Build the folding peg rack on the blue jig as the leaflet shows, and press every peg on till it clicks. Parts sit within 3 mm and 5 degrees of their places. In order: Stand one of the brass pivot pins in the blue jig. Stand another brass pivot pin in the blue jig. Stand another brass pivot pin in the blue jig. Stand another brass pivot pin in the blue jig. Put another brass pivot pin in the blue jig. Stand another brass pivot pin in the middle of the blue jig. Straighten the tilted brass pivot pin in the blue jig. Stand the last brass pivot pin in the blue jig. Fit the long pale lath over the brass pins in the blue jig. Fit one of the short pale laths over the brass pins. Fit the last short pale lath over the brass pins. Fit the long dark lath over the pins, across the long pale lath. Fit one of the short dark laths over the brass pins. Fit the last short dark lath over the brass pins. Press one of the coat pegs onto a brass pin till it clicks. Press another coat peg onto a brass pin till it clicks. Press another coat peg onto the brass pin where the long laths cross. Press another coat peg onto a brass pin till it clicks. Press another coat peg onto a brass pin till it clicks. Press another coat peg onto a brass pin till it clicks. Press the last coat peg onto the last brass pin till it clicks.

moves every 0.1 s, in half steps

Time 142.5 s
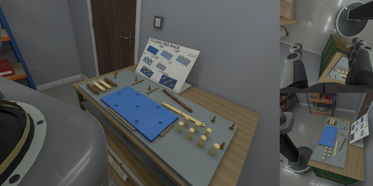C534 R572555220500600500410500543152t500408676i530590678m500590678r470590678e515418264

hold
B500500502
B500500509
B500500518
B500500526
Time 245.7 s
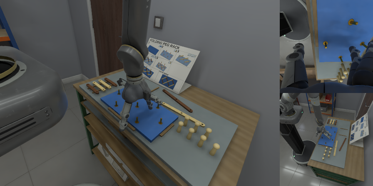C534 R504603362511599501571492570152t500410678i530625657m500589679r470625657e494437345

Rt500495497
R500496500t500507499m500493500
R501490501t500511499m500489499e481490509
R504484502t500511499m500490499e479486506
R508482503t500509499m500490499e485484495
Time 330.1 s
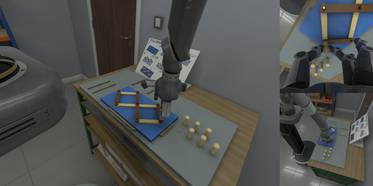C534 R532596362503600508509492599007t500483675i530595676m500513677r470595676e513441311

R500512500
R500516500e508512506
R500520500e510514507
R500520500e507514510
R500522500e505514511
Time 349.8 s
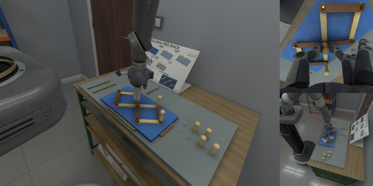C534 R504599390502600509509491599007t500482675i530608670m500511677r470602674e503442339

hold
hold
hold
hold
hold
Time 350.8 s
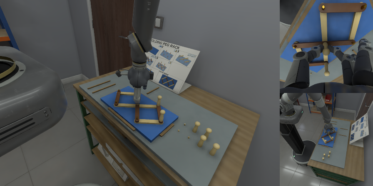C534 R504600390502600508509492599008t500481675i530608670m500513678r470602674e503443340

R500496500t500499500m500499499r500501500
R501494499t500498500m500501499r500499500
Rt500498500m500502499
Rt500497499m500502499r500497502
Rt500491500i500508494m500512500r500510494
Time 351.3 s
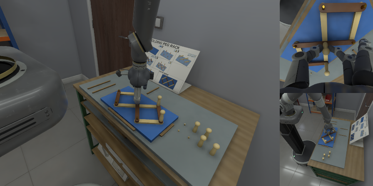C534 R504599390502600508509492599014t500478675i530608670m500515677r470602674e503442339

Rt500492500m500511500r500515490
Rt500496501i500509493m500508501r500515489
Ri500510492r500508494
Ri500509493r500505496
Rr500505496
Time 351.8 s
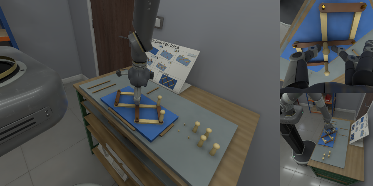C534 R504599390502600508509492599031t500471676i530621661m500526678r470615666e503442339

R499502501r500505496
Ri500502498r500505496
Rr500505496
Ri500503497r500505495
Rr500505496
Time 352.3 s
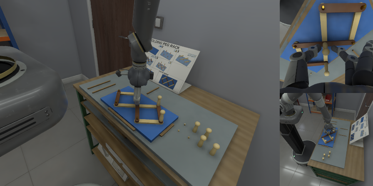C534 R504599390502600508509492599031t500472676i530622659m500526678r470621661e503442340

R500494500r500505496
R500482500
R500464500r500502498e501480472
R500448500r500501499e498472460
R506444495
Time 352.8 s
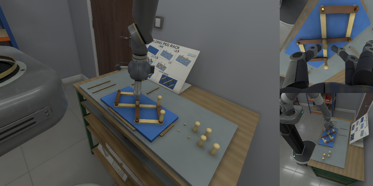C534 R504592390502600508509492599031t500472676i530622659m500526678r470624657e502438334

R513448488
R531458474
R552472456
R568484444
R578492437
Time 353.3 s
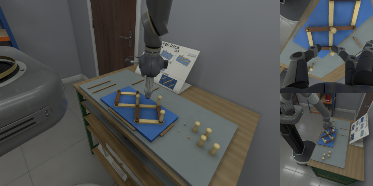C534 R515581381502600508509492599031t500472676i530622659m500526678r470625657e503432319

R581498435e530510430
R580500433
R581500432
R583500433499500501500
R583500433
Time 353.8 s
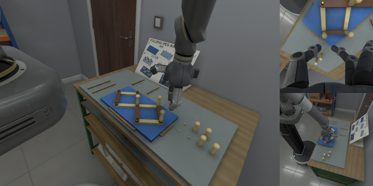C534 R538581362501600508509492599031t500472676i530622659m500526678r470625657e511436300

R581502432
R581502432499502499500e516524447
R580504433
R577514436
R570532443
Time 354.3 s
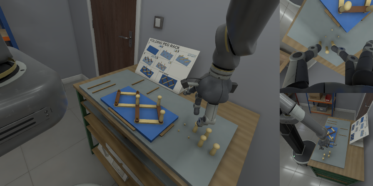C534 R561583343501600508509492599031t500472676i530622659m500526678r470625657e515443286

R555548456499500501500
R535556473
R516550488
R506536497
R500520500
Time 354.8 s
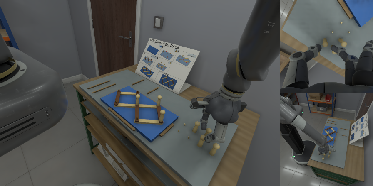C534 R569595337500600507509493599031t500472676i530622659m500526678r470625657e522454284

hold
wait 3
R500500500
hold
hold
R500510500
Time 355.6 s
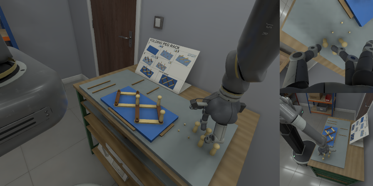C534 R569596336500600507509493599031t500472676i530622659m500526678r470625657e522454284

R500522500
R500534500500500497500
R500540500t500505500i500502498m500496500e513526502
R499534499m500495500e511526500
R500522500t500505500m500495500
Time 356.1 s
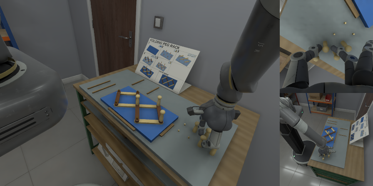C534 R569605336501600507509493599025t500475676i530622660m500523678r470625657e525460285

R500510500500500500500t500505500i500503497m500495500
Rt500505500m500495500
Rt500505500m500495500
Rt500505500m500495500
Rt500505500m500495500
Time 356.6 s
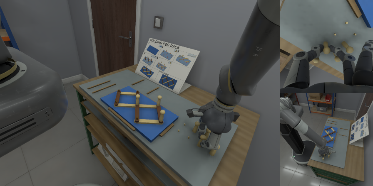C534 R569606336501600507509493599013t500481676i530621661m500517678r470625657e526461286

Rt500501500m500499500
Rt500507497i500502498m500488495r500497503
Rt500515493i500499501m500477488r500493506
Rt500521490i500495504m500469483r500493506
R500490500i500493505m500470485r500492506
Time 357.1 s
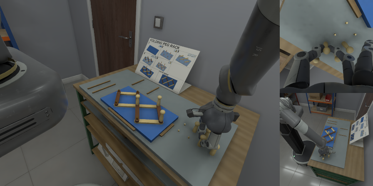C534 R569606336501600507509493599007t500483675i530618663m500514677r470619662e526461286

R499476501i500492506r500492506
R496460501i500492505m500470485r500492506
R490448504500504500500i500492505r500492505
R474442511500510500500i500494504r500492505
R456444517500516500500i500493504r500493504
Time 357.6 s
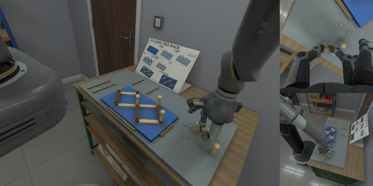C534 R568597337502600507512493599007t500484675i530607671m500514677r470608670e521451285

R434458526500520500500r500492504
R418474533499524501500
R411488534500524503500i500497501r500494503e472456540
R410496535501522501500i500497501r500494503e473462544
R408498534500520500500i500497501e471464557
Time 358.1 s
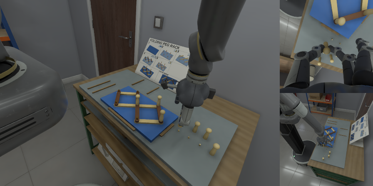C534 R544588346503600507534492594007t500484675i530599675m500514677r470597675e512437296

R408500534499520501500i500496502r500497501
R408500537499522501500
R410500535500522500500
R411502534501520501500
R418504530500516503500
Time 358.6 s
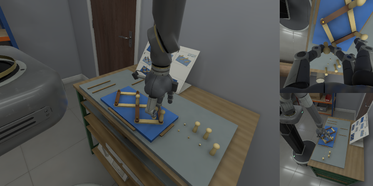C534 R521588355505600506550493586007t500484675i530595676m500514677r470594676e500428317

R433508525499512501500
R447512522500508500500
R464514514
R481514507
R493510501
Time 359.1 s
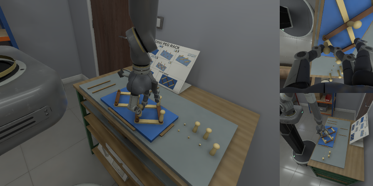C534 R506592361505600506557493582007t500484675i530595676m500514677r470594676e492428332

hold
hold
hold
hold
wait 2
R494506503500500497500
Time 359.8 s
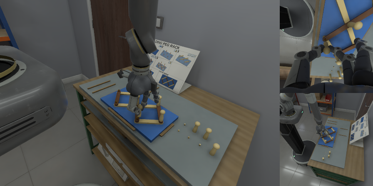C534 R506592361504600506557493582007t500484675i530595676m500514677r470594676e492428333

R487512507
R488512508500500497500
R497510503500500497500
R500510500
R500510500
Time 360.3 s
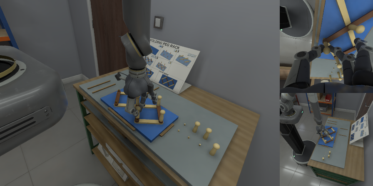C534 R504595362506600506557492582007t500484675i530595677m500514677r470594676e487430343

R499512501
R500512500
R500514500
R500516500
R500518500
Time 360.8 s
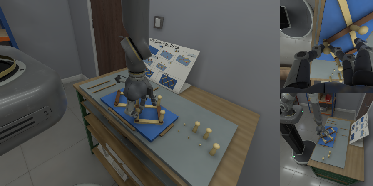C534 R504598362507600506557491582007t500484675i530595676m500514677r470594676e486432347

R500520500
hold
hold
R501518501
R501520501t500514494m500477489
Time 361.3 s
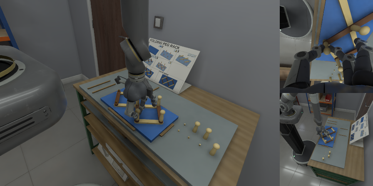C534 R504599362507600506557491582007t500485674i530595677m500514677r470594676e485433349

R500512503t500505498m500491497
R500504503t500499500m500500501
R501504501t500498500m500501500
Rt500497500m500502500
Rt500496500m500503500
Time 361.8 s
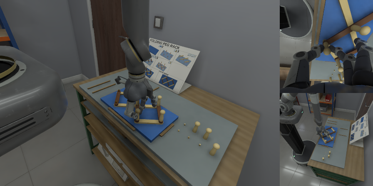C534 R504599362507600506557492582012t500482675i530595677m500517677r470594676e486433348

Rt500490501i500514492m500509501r500514492
Rt500490501i500522487r500520489
Rt500493501i500523485r500520488
R500498500i500515489r500514491
R500488500i500509493r500511491
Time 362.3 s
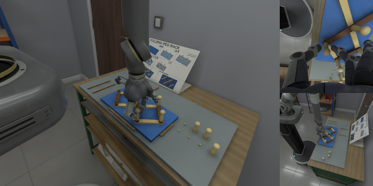C534 R504599362507600506557492582030t500472676i530619662m500526678r470616664e486433348

R500474500i500505496r500508494
R503460497i500503497e513468435
R509452495r500503498e521466414
R527454485e528472410
R547464477e534482413
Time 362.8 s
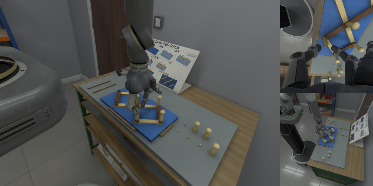C534 R507588361507600506557491582031t500472676i530624657m500526678r470624657e489425331

R569478468e542498419
R589488460e548508419
R596496456500500503500e549518421
R596500453e548524425
R595500455
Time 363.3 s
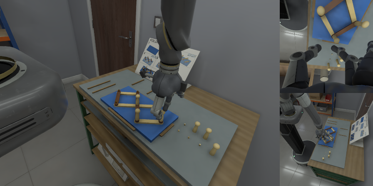C534 R530585350505600505557492582031t500472676i530624657m500526678r470623658e502428309

R595500455
R596500453
R598500455500502500500
R598502455501502501500
R593504456
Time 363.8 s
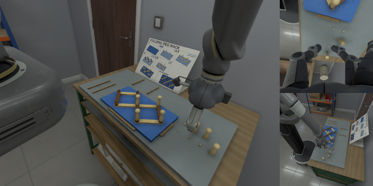C534 R557585337504600506558493581031t500472676i530624657m500526678r470623658e511437292

R590512456500500500500e532546459
R585522462e535552467
R563536471
R540546481
R520540492
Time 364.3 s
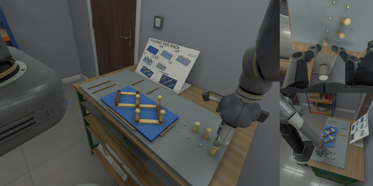C534 R577593328503600506558493581031t500472676i530624657m500526678r470623658e521451285

R507526499
R500512500
hold
hold
R500500500
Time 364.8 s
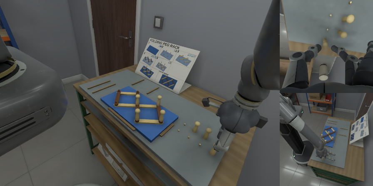C534 R578596328504600506558493581031t500472676i530624657m500526678r470623658e522453286

hold
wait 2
R500510500
R500522500499500501500
R500534500
R501538501t500504500m500495500
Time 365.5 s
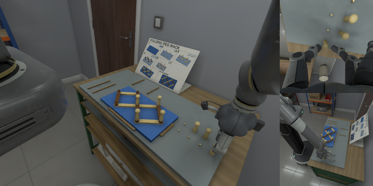C534 R578601328504600505558494581031t500472676i530624657m500526678r470623658e524456287

R500534500t500505500m500494500
R500522497m500494500
R499512499t500505500m500494499
Rt500505500m500494499
Rm500495500
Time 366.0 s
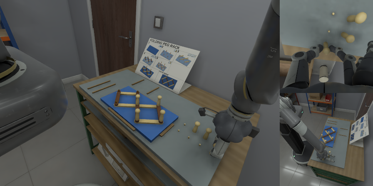C534 R578607327504600505558494581016t500478676i530624657m500517678r470623658e526460288

Rt500505500m500496500
Rt500504500m500496500
Rt500501500m500499500
Rt500507497i500497503m500487495r500499500
Rt500514493i500494505m500476488r500496504
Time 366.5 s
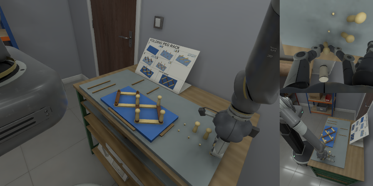C534 R578607327504600505558494581011t500481676i530624657m500515678r470623658e526460288

R500498500t500519491i500493506m500469484r500493506
R500488500i500492506m500471484r500492506
R500474500t500519491i500492506m500470484r500492506
R500456500i500492506r500494505
R499440501t500519492i500492505r500494504
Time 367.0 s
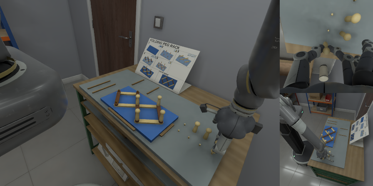C534 R578601327504600505558493581007t500483675i530612667m500513677r470612668e524456287

R493422504i500492505r500496502e471450484
R483416511i500492505
R463426521i500492505
R442442535i500491504
R426464547
